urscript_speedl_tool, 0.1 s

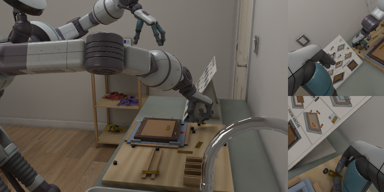R 246 529 1332, 1 100 0, 94 -1 35, 2, tips 24 42 133, 27 75 135, 9 54 83. L 17 203 1655, 0 100 0, -90 0 43, 119, tips 21 14 152, 30 -130 154, 6 -130 154. Base. Camera 574, 0 29 96, 100 2 0

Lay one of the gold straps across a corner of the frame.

speedl(in_tool([0.121, -0.171, -0.061, 0.00, 0.00, -0.49]), a=5) # right
rq_move(255) # right
set_thumb([0.000, 0.000, 0.000]) # right
set_index([0.001, -0.011, -0.004]) # right
set_middle([0.000, 0.000, -0.013]) # right
speedl(in_tool([0.000, 0.000, 0.000, 0.00, 0.00, 0.00]), a=5) # left
rq_move(0) # left
set_thumb([0.000, 0.000, 0.000]) # left
set_index([0.000, 0.000, 0.000]) # left
set_middle([0.000, 0.000, 0.000]) # left
set_base([0.000, 0.000, 0.00])
